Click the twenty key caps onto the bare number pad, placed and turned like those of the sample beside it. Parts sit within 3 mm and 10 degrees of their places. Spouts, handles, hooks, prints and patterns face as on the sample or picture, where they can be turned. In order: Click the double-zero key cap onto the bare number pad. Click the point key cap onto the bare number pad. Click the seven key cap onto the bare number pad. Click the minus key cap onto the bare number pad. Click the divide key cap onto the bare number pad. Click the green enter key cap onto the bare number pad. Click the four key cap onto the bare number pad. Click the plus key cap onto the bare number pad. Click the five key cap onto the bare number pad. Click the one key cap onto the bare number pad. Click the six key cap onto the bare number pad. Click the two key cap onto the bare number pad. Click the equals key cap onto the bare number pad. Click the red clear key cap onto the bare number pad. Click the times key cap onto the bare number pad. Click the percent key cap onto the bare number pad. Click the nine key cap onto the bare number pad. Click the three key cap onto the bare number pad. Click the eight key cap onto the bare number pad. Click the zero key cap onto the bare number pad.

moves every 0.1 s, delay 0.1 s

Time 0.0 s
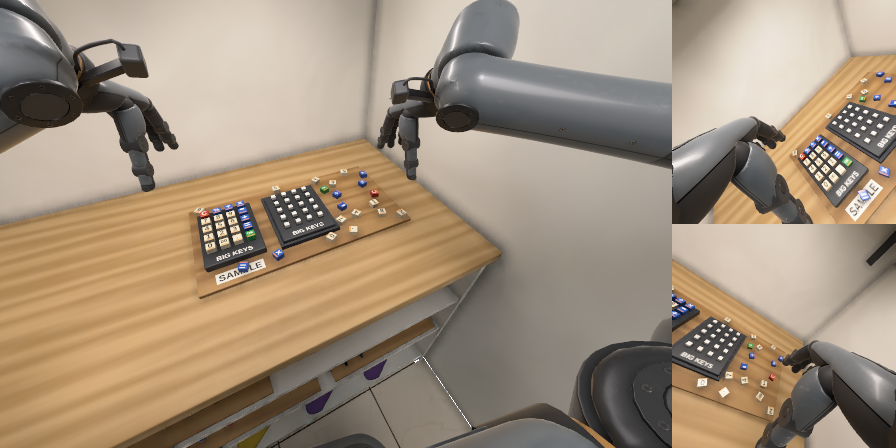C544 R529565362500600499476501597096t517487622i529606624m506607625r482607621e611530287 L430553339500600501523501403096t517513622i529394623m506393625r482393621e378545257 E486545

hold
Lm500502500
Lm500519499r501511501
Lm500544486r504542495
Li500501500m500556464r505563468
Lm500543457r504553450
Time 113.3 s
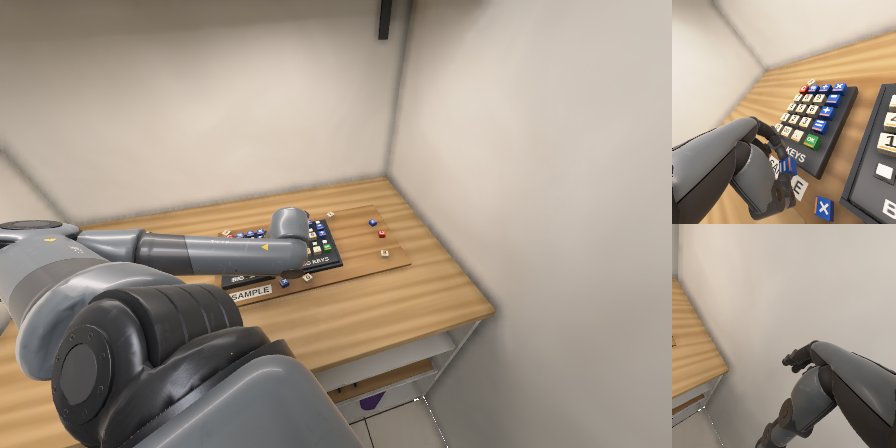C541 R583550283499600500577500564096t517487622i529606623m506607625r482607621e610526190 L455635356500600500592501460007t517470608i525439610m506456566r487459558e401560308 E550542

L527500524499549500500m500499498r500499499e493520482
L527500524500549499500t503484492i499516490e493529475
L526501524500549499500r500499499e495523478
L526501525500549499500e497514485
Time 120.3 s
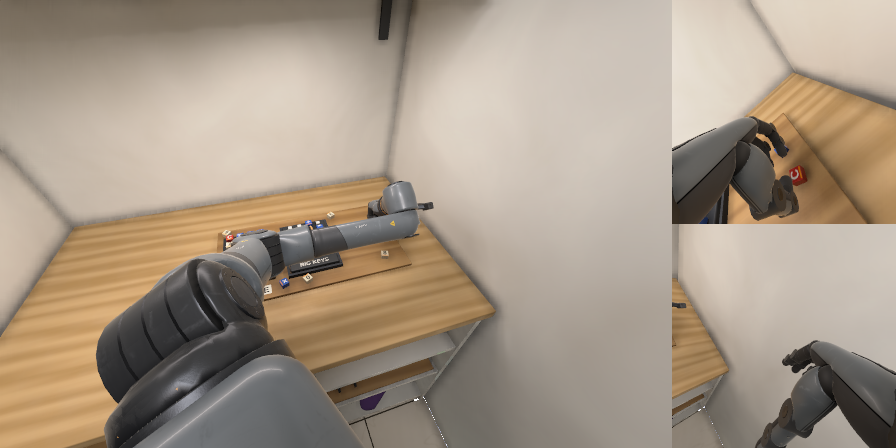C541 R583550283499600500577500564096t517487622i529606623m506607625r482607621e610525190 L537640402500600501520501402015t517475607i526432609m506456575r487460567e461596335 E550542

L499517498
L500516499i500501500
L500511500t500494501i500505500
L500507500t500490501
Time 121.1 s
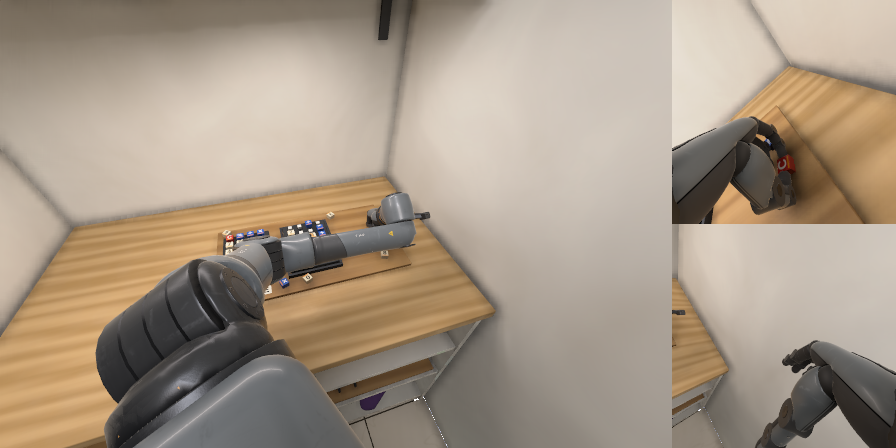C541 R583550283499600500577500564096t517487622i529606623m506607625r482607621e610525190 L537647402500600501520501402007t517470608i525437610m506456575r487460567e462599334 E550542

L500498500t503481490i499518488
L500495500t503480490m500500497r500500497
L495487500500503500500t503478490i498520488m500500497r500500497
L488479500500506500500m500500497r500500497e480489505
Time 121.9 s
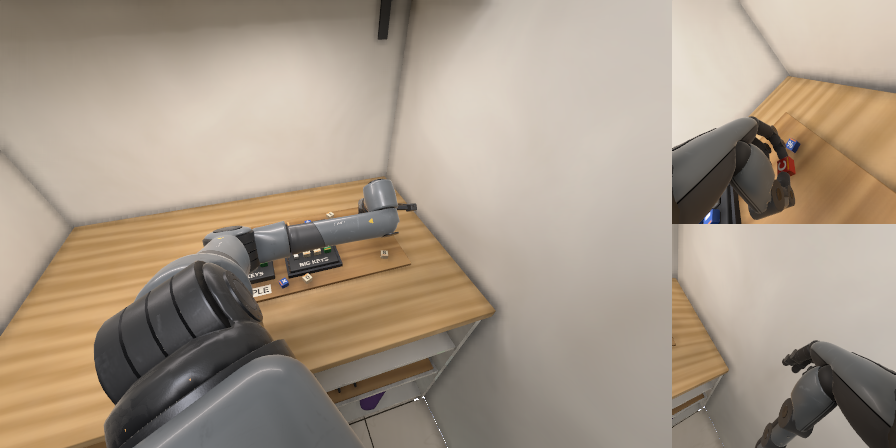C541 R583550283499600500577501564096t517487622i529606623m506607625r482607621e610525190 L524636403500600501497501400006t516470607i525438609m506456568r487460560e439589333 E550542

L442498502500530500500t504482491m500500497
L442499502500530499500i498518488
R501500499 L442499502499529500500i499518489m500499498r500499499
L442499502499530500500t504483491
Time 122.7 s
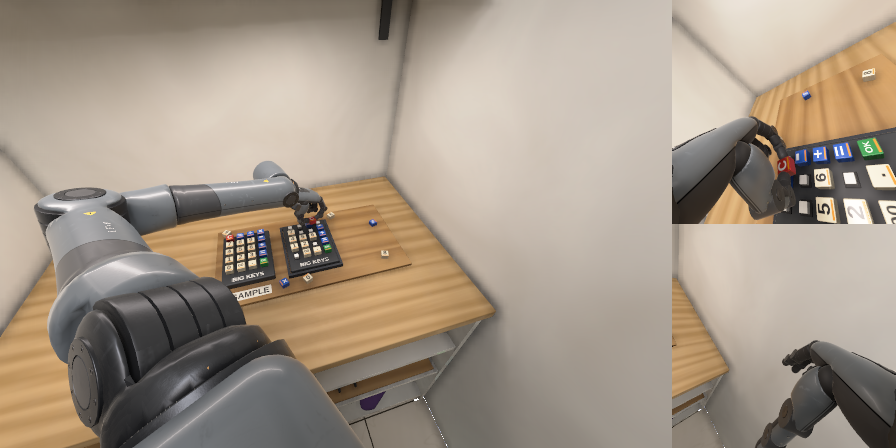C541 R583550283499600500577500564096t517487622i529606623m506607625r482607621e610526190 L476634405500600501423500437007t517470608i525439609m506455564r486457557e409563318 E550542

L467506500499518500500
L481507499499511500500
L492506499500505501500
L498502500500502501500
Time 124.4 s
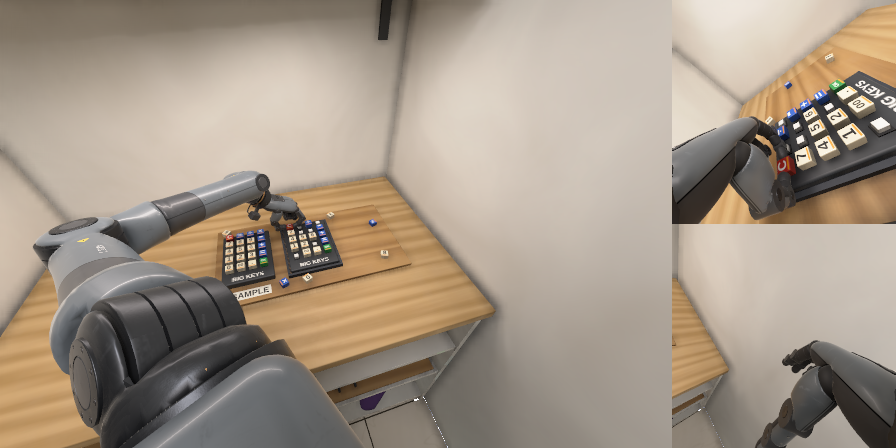C541 R583550283499600500577500564096t517487622i529606623m506607625r482607621e610526190 L463642406503600504412505453007t517470607i525439609m506455564r486457557e408572316 E550542

Lt504479490i498520487
hold
R500500503 L498510499
L498509499t503483493i499516491
L498506499t501494498i499506497
L499502499t500501500i500499500
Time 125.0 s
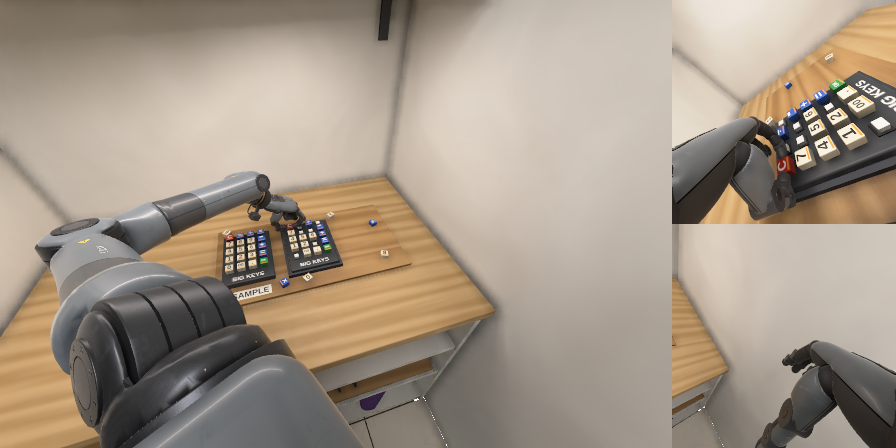C541 R583550283499600500577500564096t517487622i529606623m506607625r482607621e610526190 L463642406503600504412505453007t517470607i525439609m506455564r486457557e408572316 E550542

L499500499t500502500
L499498499t500503500i500498500
L500492499t500503500i500498500e498492500
L499486497t500503500i500496500
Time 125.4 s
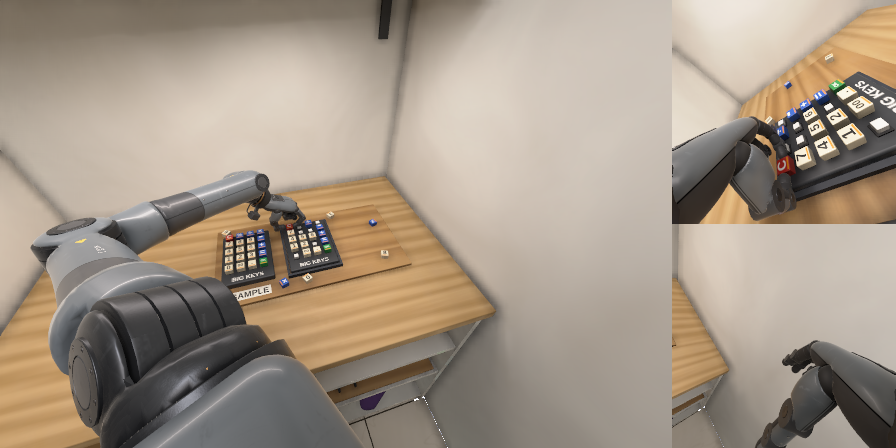C541 R583550283499600500577500564096t517487622i529606623m506607625r482607621e610525190 L463641405503600503412504453011t516473607i525436609m506455564r486457557e408570314 E550542

R500500500 L500484486502499501500t500501500m500500501
L502487471503498502500t500501500i500496500m500501505r500502504
L502493455503497503500m500500506r500503506e477496459
L503499443504496503500t501501501m500500506r500502507e479519444
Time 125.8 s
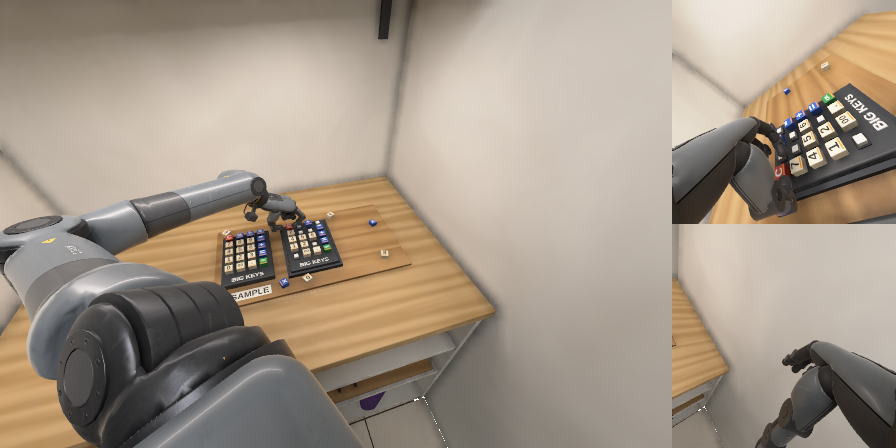C541 R583550283499600500577501564096t517487622i529606623m506607625r482607621e610525190 L463636393500600507413503450014t516475607i526432609m506456568r487459560e400566304 E550542

L504501439505496504500m500500506r500500506e487538433
R500500499 L505502439505496504500m500501505r500500504e499547429
L505506440505496504500e510547427
L505508445505497503500m500500502e519541429
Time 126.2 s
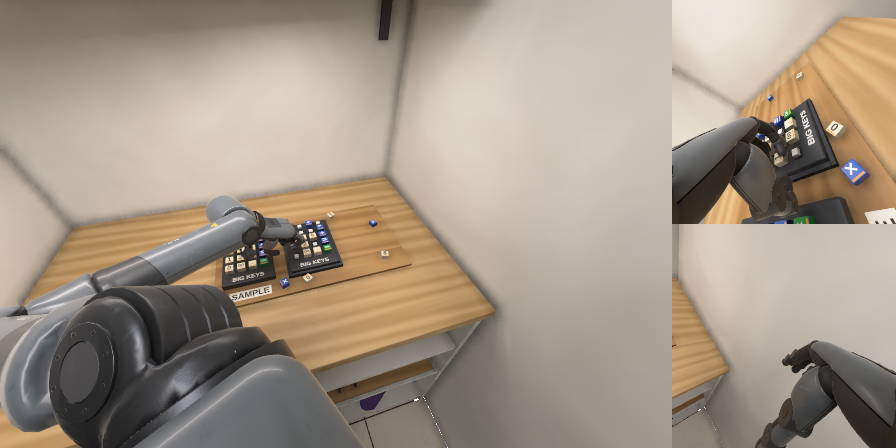C541 R583550283499600500577501564096t517487622i529606623m506607625r482607621e610526190 L464636368494599516417503445015t517476608i526432609m506457574r487460566e399584274 E550542

L504508460503498502500r500500501e521529447
L503508476501499502500e514515469
L501506490500500501500
hold
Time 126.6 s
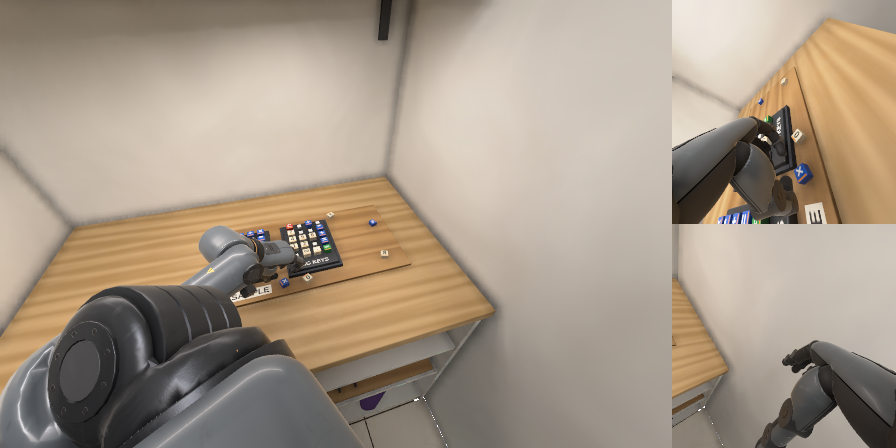C541 R583550283499600500577500564096t517487622i529606623m506607625r482607621e610525190 L465638356491598520418504443015t517476608i526432609m506456575r487460567e405592258 E550542

hold
hold
hold
hold
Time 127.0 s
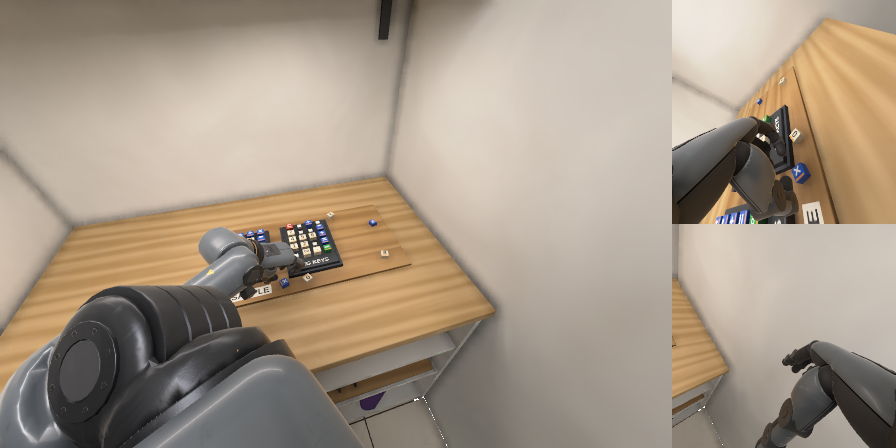C541 R583550283499600500577500564096t517487622i529606623m506607625r482607621e610525190 L465639356491598519418504443015t517476608i526432609m506456575r487460567e405592258 E550542

L500508500
L500515501
L500517500
L499515500t500497500i500502500
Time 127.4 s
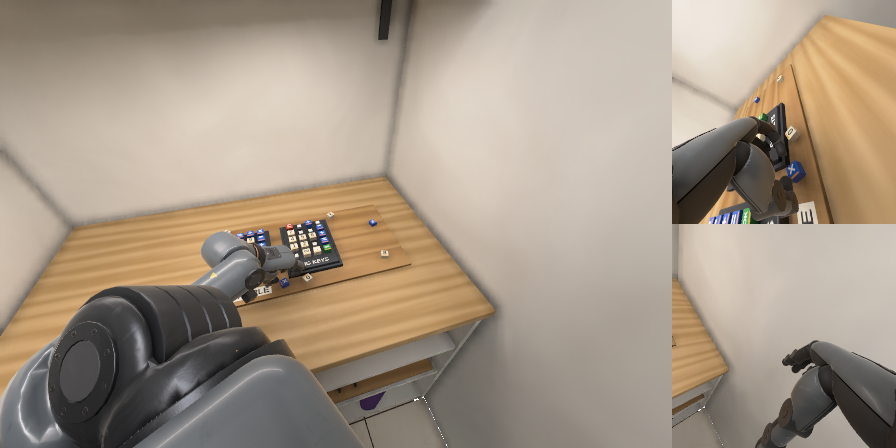C541 R583550283499600500577500564096t517487622i529606623m506607625r482607621e610525190 L465644356491598519418504443015t517476608i526432609m506456575r487460567e406593257 E550542

L500510500t500495500i499508500
L500505500i499510500
Li500505500
Lt500499499i500502499
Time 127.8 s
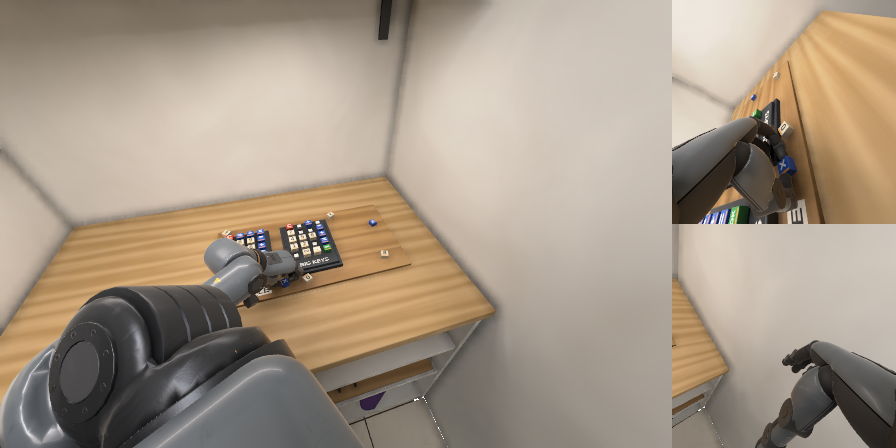C541 R583550283499600500577500564096t517487622i529606623m506607625r482607621e610525190 L465646356491598519418504443009t517472608i525439609m506456575r487460567e406594257 E550542

Lt502490495i500509494m500500498r500500498
Lt503482491i499516489m500500497r500500497
L500498500t503480491i498518489
L500493500t504479490i498520488m500500497r500500497
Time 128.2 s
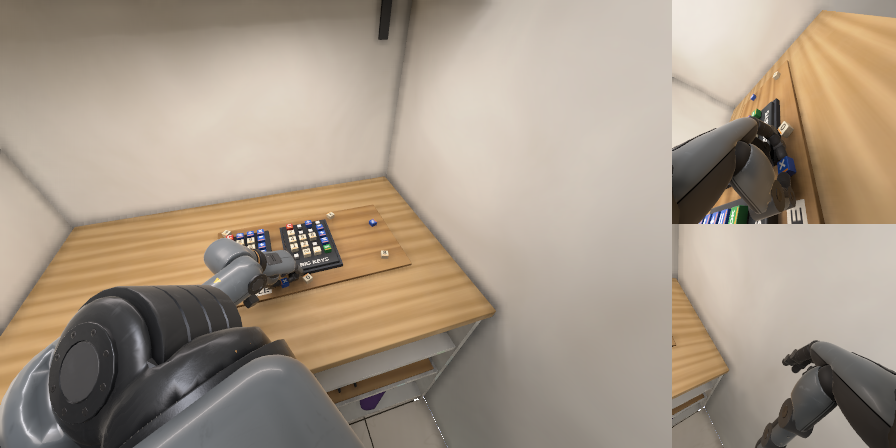C541 R583550283499600500577500564096t517487622i529606623m506607625r482607621e610525190 L465646356491598519418504443006t516470607i525439608m506456572r487460564e406594257 E550542

L501485500m500500497r500500497
L501478502500498500500t505479490m500500497
L504475510500492500500m500500497r500500497
L508476522500484500500
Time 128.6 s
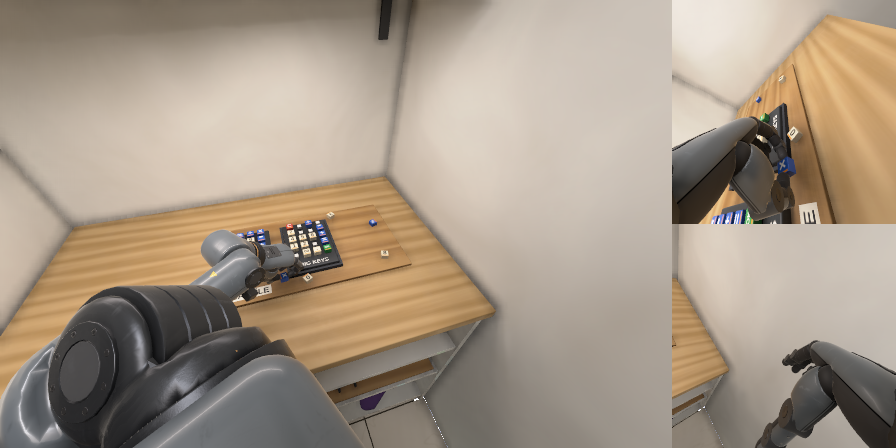C541 R583550283499600500577500564096t517487622i529606623m506607625r482607621e610525190 L465638358490598519421504439006t516470607i525439609m506456569r487460561e406594259 E550542

L514486538500473500500t505481491i499519488m500500497r500500497
L518496551500464501500i499518488m500500497r500499497
L521500558500459501500t505482491m500500497
L521499559501458501500i499517489m500500497
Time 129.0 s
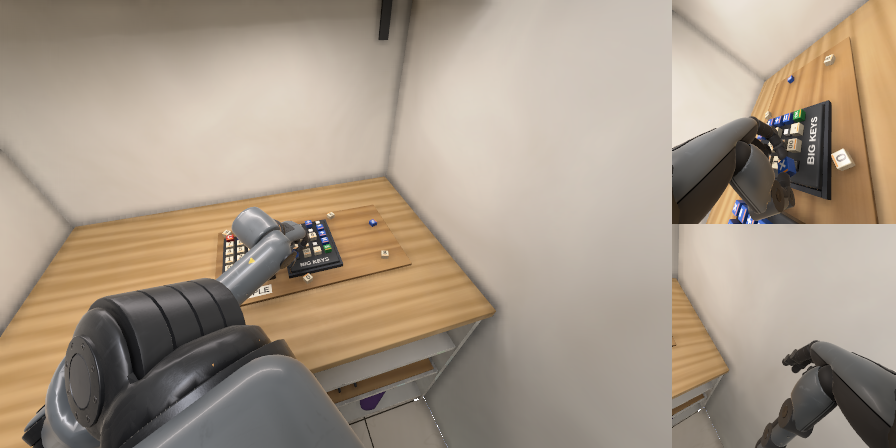C541 R583550283500600500577500564096t517487622i529606623m506607625r482607621e610525190 L472634377483598511459503409006t516470607i525439609m506456565r487459558e421611279 E550542

L521499559501457501500t505483492m500499498r500499499
L520499558501457501500
L519500555501459501500r500499499
L517502549501464501500
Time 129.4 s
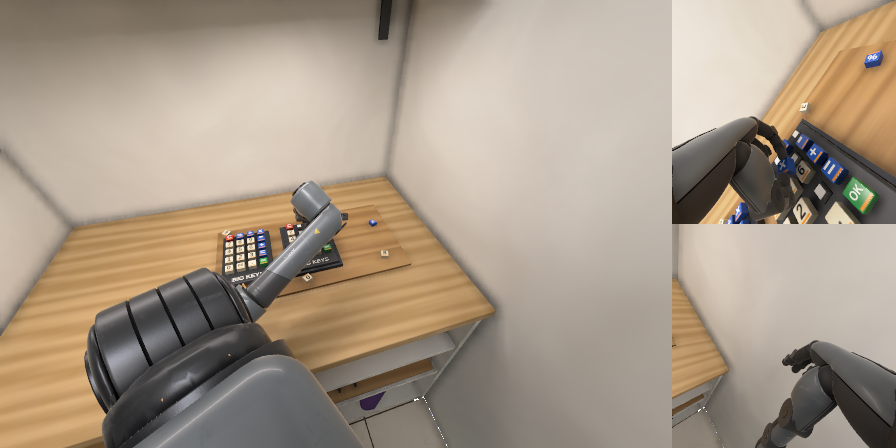C541 R583550283500600500577500564096t517487622i529606623m506607625r482607621e610525190 L480634401480598499521503402007t516470607i525439609m506455563r486458557e448617307 E550542

L511504534501476501500
L505504518501487501500
L500503507501494501500
hold
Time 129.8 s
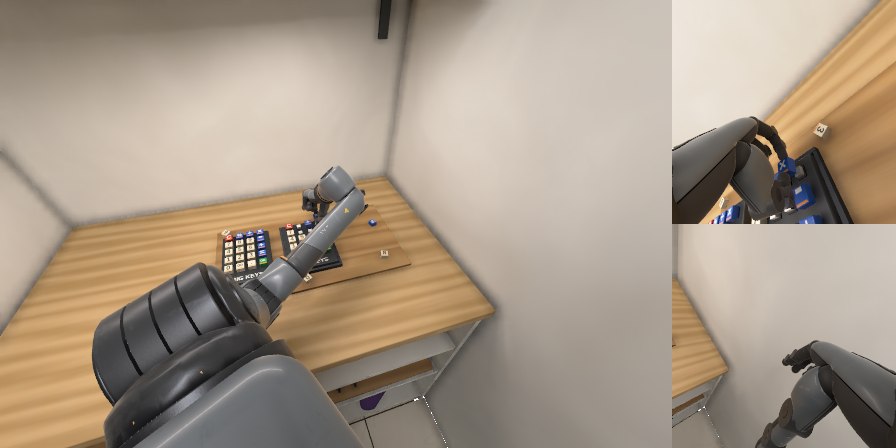C541 R583550283499600500577500564096t517487622i529606623m506607625r482607621e610525190 L483636411480598494544504411007t516470607i525439609m506455563r486457556e459614317 E550542

hold
hold
L502500500
hold
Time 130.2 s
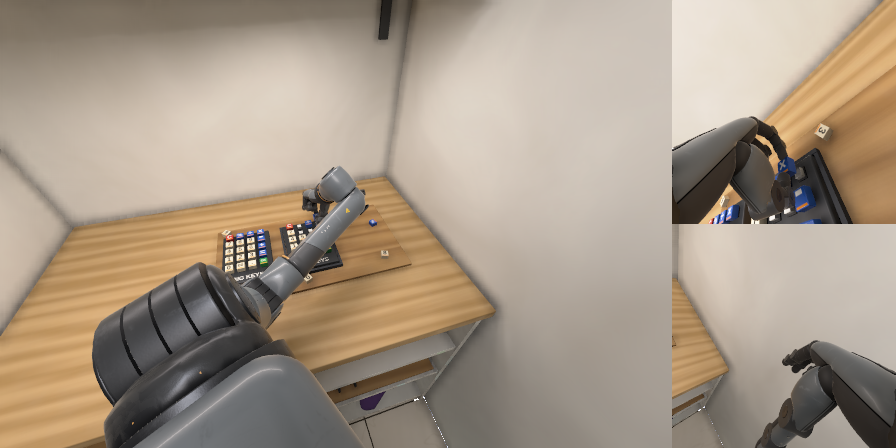C541 R583550283499600500577500564096t517487622i529606623m506607625r482607621e610525190 L483636411480598495544504411007t516470607i525439609m506455563r486457556e460614317 E550542

hold
hold
L501505498502501501500
L503510497505501501500t504487495i499513493
L503509497t501496499i499505498
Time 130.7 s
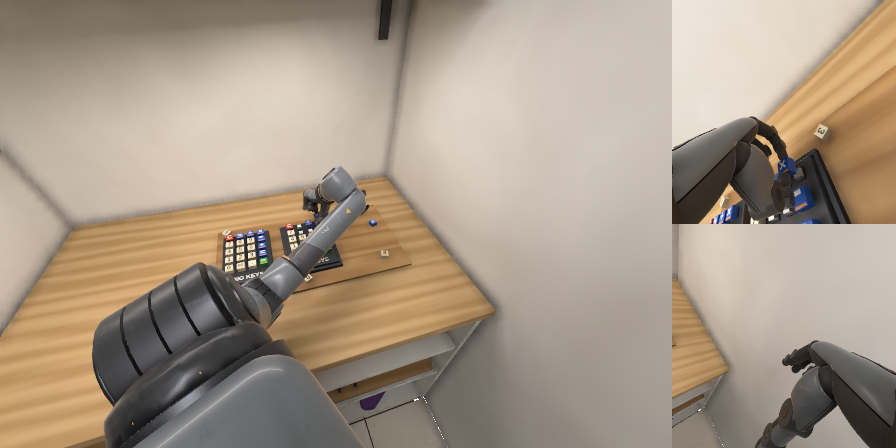C541 R583550283499600500577500564096t517487622i529606623m506607625r482607621e610525190 L484637411479598497544507410007t516470607i525439609m506455563r486457556e459615315 E550542

L501506499t500501500i500499500
L500505500t500502500
L500505499500500500500t500502500i500498500
L500504499t500503501i500498500
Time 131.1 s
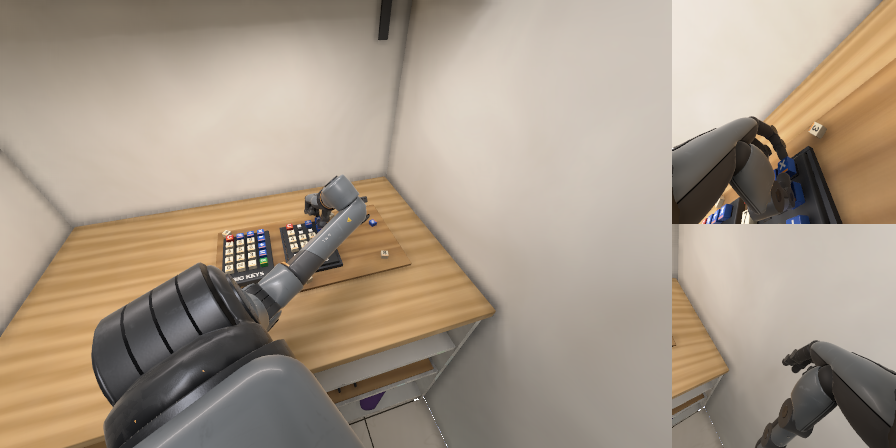C541 R583550283499600500577500564096t517487622i529606623m506607625r482607621e610526190 L484639411479598500544509410008t516471606i525437610m506455563r486457556e459615315 E550542

L500502498t500504501i500498499
L499497499497499500500t500505501i500498499
L498493501495499499500t502500502i500504499m500501512r500502511
L499492501496499499500t501494502
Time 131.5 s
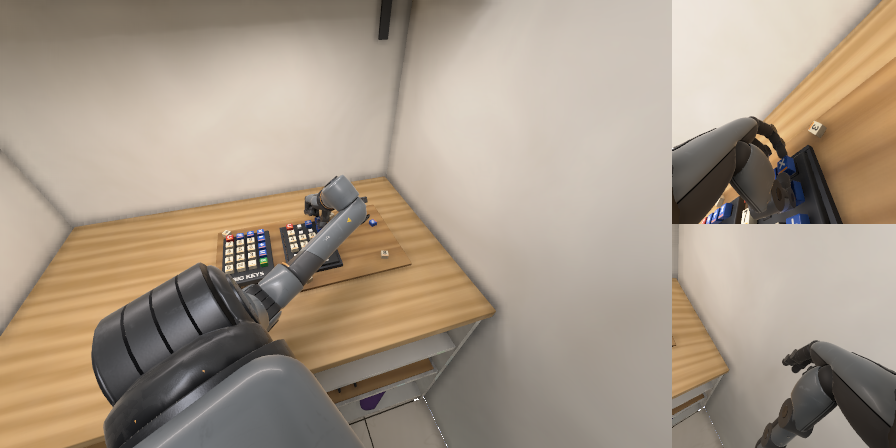C541 R583550283499600500577500564096t517487622i529606623m506607625r482607621e610525190 L484638410479598497544507411012t516473607i526435609m506455563r486458556e460615315 E550542

Lt501490501
Lt500497500i499505500
L500502500t500499499
L500504500
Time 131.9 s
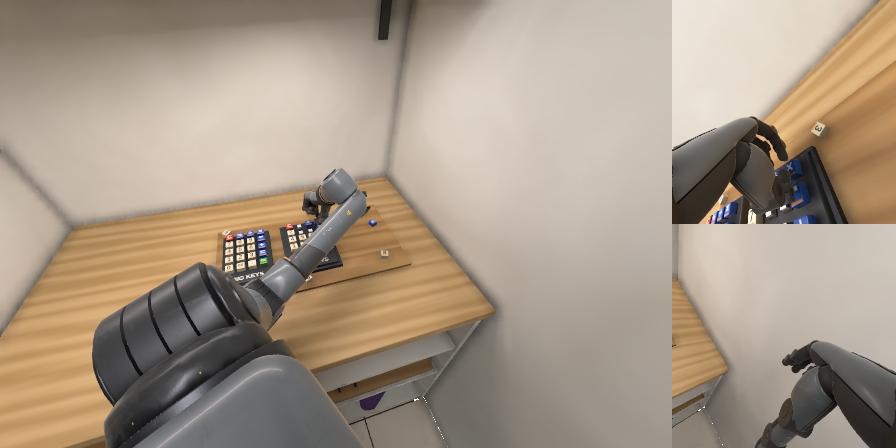C541 R583550283499600500577500564096t517487622i529606623m506607625r482607621e610525190 L484637411480598494545504411001t517466608i525441609m506456575r487459567e460614316 E550542

L500506500t500498500
L500507500t500501500
L500508500t501494497i499507496m500500498r500500498
L500510499t502487494i499513493m500500497r500500497
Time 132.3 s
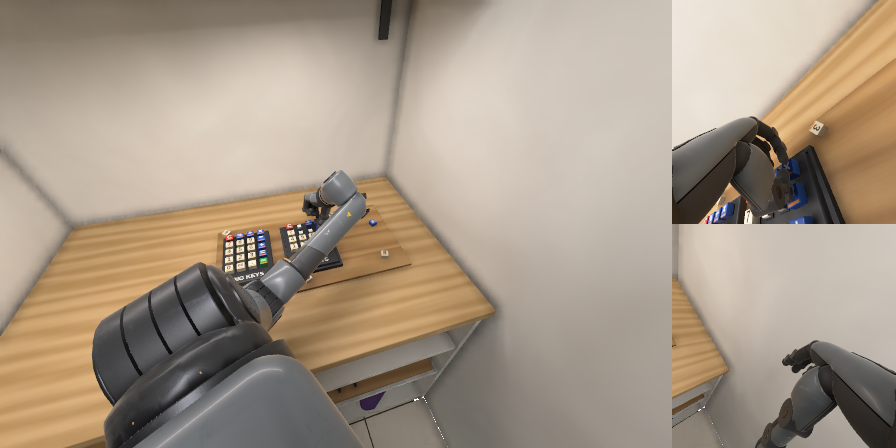C541 R583550283499600500577500564096t517487622i529606623m506607625r482607621e610526190 L484639411480598495545505411000t517466607i525443608m506456575r487459567e460615316 E550542

L499512500t502486494i499513493
L499510500t502492497i500506497m500500497r500500497
Lt502495500i500503500m500500497r500500497
Lt501498501i500500501m500500497
